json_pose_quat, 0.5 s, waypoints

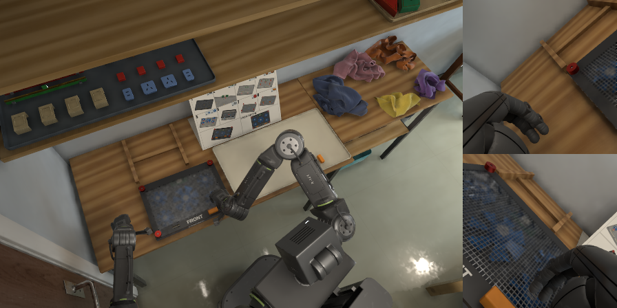R 452 -30 80, 3 1 -100, 98 -20 3, 26, tips 12 20 104, 20 58 105, 5 58 105, -8 34 55, -18 32 50. L 598 281 126, -1 0 -100, -97 26 1, 38, tips 13 -14 104, 20 -64 105, 5 -65 105, -8 -34 56, -18 -33 50. Base. Camera 126 281 1362, 31 -35 -88, -70 -71 4
{"right": {"position": [0.452, -0.030, 0.080], "rotation": [0.006, 0.775, 0.631, 0.017], "gripper": 0.026, "thumb": [0.012, 0.020, 0.104], "index": [0.020, 0.058, 0.105], "middle": [0.005, 0.058, 0.105], "ring": [-0.008, 0.034, 0.055], "little": [-0.018, 0.032, 0.050]}, "left": {"position": [0.598, 0.281, 0.126], "rotation": [0.003, 0.609, -0.794, -0.002], "gripper": 0.038, "thumb": [0.013, -0.014, 0.104], "index": [0.020, -0.064, 0.105], "middle": [0.005, -0.065, 0.105], "ring": [-0.008, -0.034, 0.056], "little": [-0.018, -0.033, 0.050]}, "base": [0.000, 0.000, 0.000]}

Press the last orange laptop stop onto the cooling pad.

{"right": {"position": [0.451, -0.142, 0.090], "rotation": [0.006, 0.548, 0.836, 0.006], "ring": [-0.008, 0.034, 0.056], "little": [-0.017, 0.032, 0.050]}, "left": {"position": [0.598, 0.280, 0.126], "rotation": [0.003, 0.609, -0.793, -0.002], "gripper": 0.037, "thumb": [0.013, -0.015, 0.104], "index": [0.020, -0.065, 0.105], "little": [-0.017, -0.033, 0.049]}}
